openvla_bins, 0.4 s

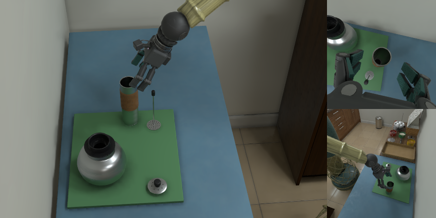R -84 -110 1637, -52 59 62, 2 -71 70, 96. Camera 1317, 0 -70 -71

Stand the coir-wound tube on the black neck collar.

123 136 136 128 128 128 219
